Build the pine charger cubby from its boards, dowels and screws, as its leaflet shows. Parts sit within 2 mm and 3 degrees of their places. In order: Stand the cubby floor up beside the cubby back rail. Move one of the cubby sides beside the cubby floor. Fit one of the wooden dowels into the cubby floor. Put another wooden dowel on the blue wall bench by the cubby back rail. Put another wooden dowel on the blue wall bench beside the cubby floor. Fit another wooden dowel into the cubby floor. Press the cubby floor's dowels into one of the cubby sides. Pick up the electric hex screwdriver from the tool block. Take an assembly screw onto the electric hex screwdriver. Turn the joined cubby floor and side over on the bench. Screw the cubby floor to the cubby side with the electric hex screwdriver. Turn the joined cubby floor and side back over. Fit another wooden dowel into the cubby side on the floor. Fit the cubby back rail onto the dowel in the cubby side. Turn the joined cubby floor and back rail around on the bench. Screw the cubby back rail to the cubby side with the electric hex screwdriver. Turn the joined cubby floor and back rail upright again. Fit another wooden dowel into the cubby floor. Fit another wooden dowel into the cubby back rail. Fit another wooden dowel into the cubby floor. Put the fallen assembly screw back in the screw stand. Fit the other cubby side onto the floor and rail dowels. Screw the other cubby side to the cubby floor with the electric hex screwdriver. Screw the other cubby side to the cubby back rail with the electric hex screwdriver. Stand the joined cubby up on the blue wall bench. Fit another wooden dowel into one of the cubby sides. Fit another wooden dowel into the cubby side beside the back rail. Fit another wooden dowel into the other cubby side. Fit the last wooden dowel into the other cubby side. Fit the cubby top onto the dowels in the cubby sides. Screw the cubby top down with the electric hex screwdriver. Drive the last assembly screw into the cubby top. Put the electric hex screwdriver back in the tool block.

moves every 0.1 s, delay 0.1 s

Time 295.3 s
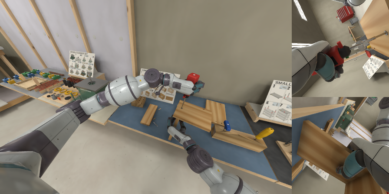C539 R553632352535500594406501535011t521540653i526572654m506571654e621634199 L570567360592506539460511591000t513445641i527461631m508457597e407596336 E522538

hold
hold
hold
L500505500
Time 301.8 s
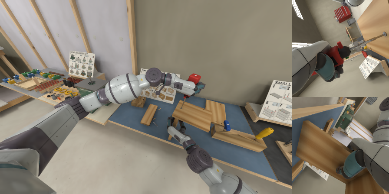C539 R552632353535500594406500535012t520540653i527572655m505572654e620635200 L571569360591511541458508590000t513445641i527462631m507457597e407591338 E522538

Rt503537484m501486493 L501501499
hold
hold
hold
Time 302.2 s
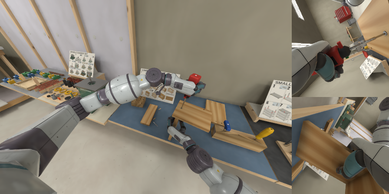C539 R552632352535500594406500535012t520540653i527572655m505572654e620635199 L572569360591510540459509591000t513445641i527462631m507457597e407592338 E522538

L500497499
L500491499
L501479499
L501472499
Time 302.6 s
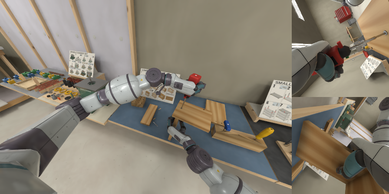C539 R552632352535500594406500535012t520540653i527572655m505572654e620635199 L572567359591508540459509591000t513445641i527462631m508457597e407592337 E522538

L501480499
hold
hold
hold
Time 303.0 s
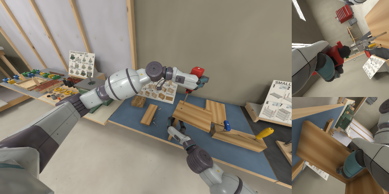C539 R552632352535500594406500535012t520540653i527572655m505572654e620635199 L572560359592508539460509591000t513445641i527462631m508457597e408588340 E522538

hold
hold
L494483501
L487466502499500500500
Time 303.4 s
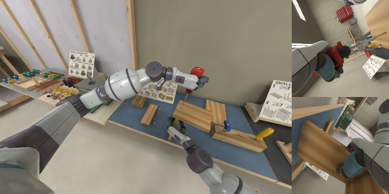C539 R552632352535500594406500535012t520540653i527572655m505572654e620635199 L572560359592508539460509591000t513445641i527462631m508457597e408588340 E522538

L479456504
L475459504499500499500
L473458505
L473459504500501499500
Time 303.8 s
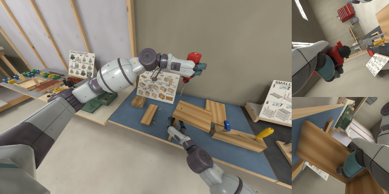C539 R552632352535500594406500535012t520540653i527572655m505572654e620635199 L563543361592506539460510591000t513445641i527462631m508457597e404581341 E522538

L473458505500500499500
L475462504499500499500
Rt503536485 L484475503499500499500
hold
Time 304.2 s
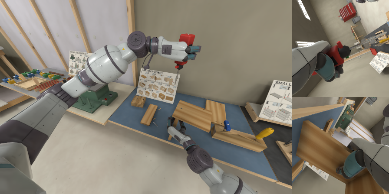C539 R552632352535500594406500535012t520540653i527572655m505572654e620635199 L553527362592505539460511591000t513445641i527462631m508457597e397573340 E522538

L501500501
hold
hold
hold
R490501506496500493500e509491521
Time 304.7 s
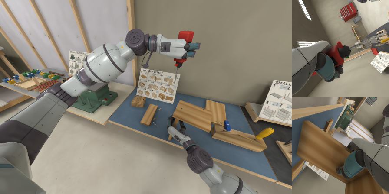C539 R552632352535500594406500535011t520540653i527572655m505572654e620635199 L552526362592504539461512591000t513445641i527462631m508457597e396573340 E522538

R480502512492500487500e515482543
R475503515489500483500e517476556
R476504515488499483500e513474557
R477506514488499483500e507476556
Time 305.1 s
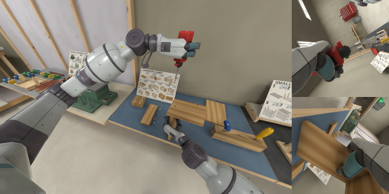C539 R546632356536502593408516535011t520540653i527572654m505572654e624630212 L552525362592504539461512591000t513445641i527462631m508457597e397573340 E522538

R478508513488500483500e500479554
R478510513489500483500e494482552
R479511513489499484500
R481512513489499484500 L500500500
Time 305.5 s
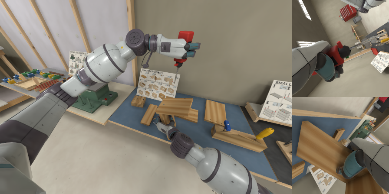C539 R537635362537507593415543530011t520540653i527572654m505572654e624622234 L552526362592504539461512591000t513445641i527462631m508457597e397573340 E522538

R483510513489498483500
R488504512492496483500
R495499510494493484500
R502496508496490485500t502536485
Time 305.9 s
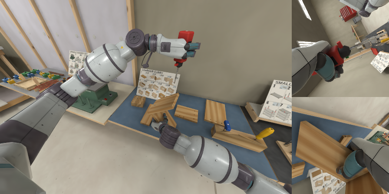C539 R530640367536511593427566520011t520540653i527572654m505572654e620616251 L552526362592504539461512591000t513445641i527462631m508457597e397573340 E522538

R505494507497488486500
R508494507497487486500
R509494508497487486500
R509496508497488486500
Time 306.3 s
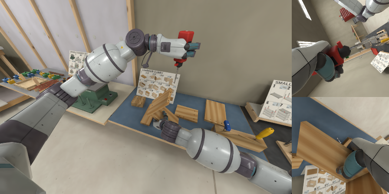C539 R531639370523509597441580506011t521540653i527572654m505572654e624604258 L552526362592504539461512591000t513445641i527462631m508457597e396573340 E522538

R508497507498487486500
R509499506498487485500
R511499506498487485500
R511500507497488486500
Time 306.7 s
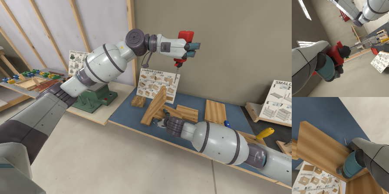C539 R534638373507509599459591495011t520540653i527572654m505572654e629592261 L552526362592504539461512591000t513445641i527462631m508457597e397573340 E522538

R511501507497488486500
R510501507498487486500
R511502507498487485500
R513502507498487485500e505468509
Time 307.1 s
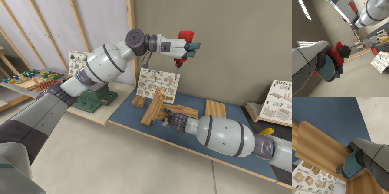C539 R538639376491512599480597486012t520540653i527571654m505572654e632580264 L552526362592504539461512591000t513445641i527462631m508457597e396573340 E522538

R513503506498487486500e504469508
R514503507500488486500e504474505
R513503507502487487500e503480503
R513504507504487487500e504486499
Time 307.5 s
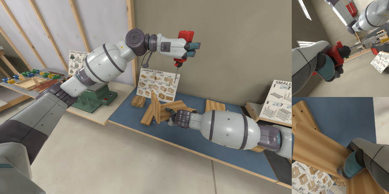C539 R543640379476517596503599483012t518540652i527571654m505574655e634568267 L552525362592504539461512591000t513445641i527462631m508457597e396573340 E522538

R515504507507487488500e505491496
R515504507508487489500
R516505507509488489500i501474488m501483492
R516504508509488489500
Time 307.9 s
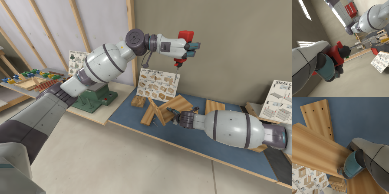C539 R548643382461515591523597494012t517540652i527570654m505574655e636564266 L552526362592504539461512591000t513445641i527462631m508457597e396573340 E522538

R515505508509487490500t508536485i500476489
R516504509509487490500i497482492
R517505509509487490500t512536486i496486494m501480491e504497496
R517505509509488489500t514536486e503497497
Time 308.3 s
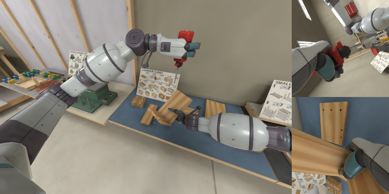C539 R554644386447511584538592512011t513540652i533567653m505576655e638564264 L552526362592504539461512591000t513445641i527462631m508457597e396573340 E522538

R515504508508488490500i497483492e503500496
R510502505505493494500t515536486i498480491m503481492e502501497
Ri499478490m503482492e501500499
R499499499500500500500
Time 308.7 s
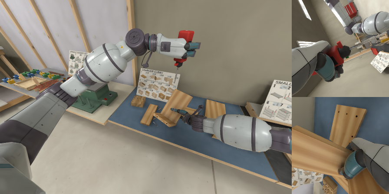C539 R560646389436510576547584528012t513540652i529569654m503576655e639563262 L552525362592504539461512591000t513445641i527462631m508457597e396573340 E522538

R499498499499500501500t515536486m502481491
Ri495484493
Rt515537485i494485493
hold
